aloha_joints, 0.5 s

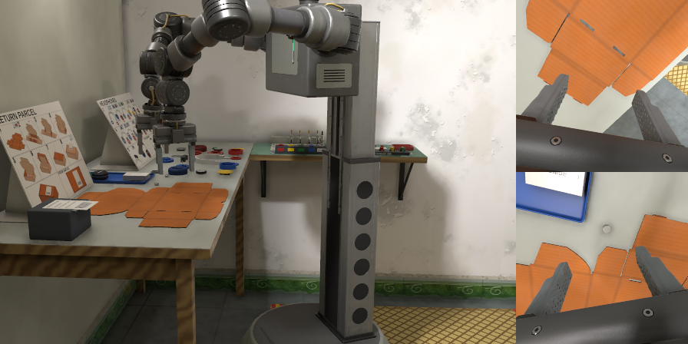R joints 97 19 -122 96 -59 2 75, 537 -177 124, 3 1 -100, -100 -2 -3, 76. L joints 99 20 -123 96 -59 6 -104, 532 184 136, -2 1 -100, -100 -3 2, 76. Torso joints 813. Base. Camera 817 1665 459, -33 -92 -22, -94 33 0
[1.724, 0.356, -2.155, 1.679, -1.038, 0.102, -1.807, 0.69, 1.689, 0.328, -2.129, 1.670, -1.034, 0.034, 1.308, 0.69, 0.813, 0.000, 0.000, 0.000]

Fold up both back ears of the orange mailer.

[1.546, 0.192, -2.065, 1.147, -1.091, 0.196, -1.276, 0.69, 1.647, 0.202, -2.220, 1.607, -0.902, 0.032, 0.542, 0.69, 0.815, 0.000, 0.000, 0.000]
